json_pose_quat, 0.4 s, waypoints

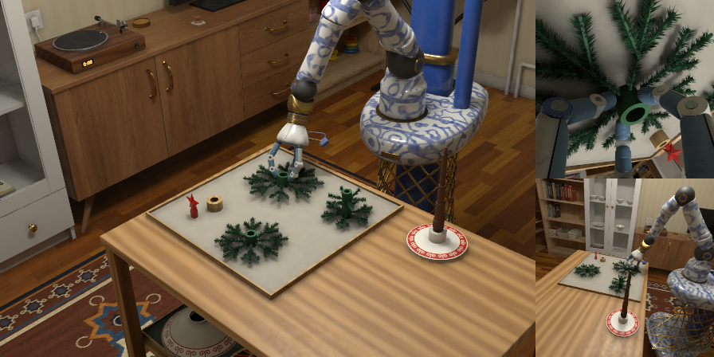R 457 -175 36, 49 0 -87, 87 -1 49, 30, tips 0 -19 144, 23 11 146, -22 10 145. Base. Camera 1951 726 1123, -71 -46 -53, -51 86 -5
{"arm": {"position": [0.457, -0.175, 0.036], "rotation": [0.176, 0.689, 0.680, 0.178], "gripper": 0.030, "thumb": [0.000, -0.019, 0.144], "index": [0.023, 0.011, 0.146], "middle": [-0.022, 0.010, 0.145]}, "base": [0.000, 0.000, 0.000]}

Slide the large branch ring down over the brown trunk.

{"arm": {"position": [0.456, -0.163, 0.075], "rotation": [0.176, 0.687, 0.682, 0.179], "gripper": 0.015, "thumb": [0.000, -0.013, 0.141], "index": [0.005, 0.003, 0.138], "middle": [-0.005, 0.003, 0.138]}}
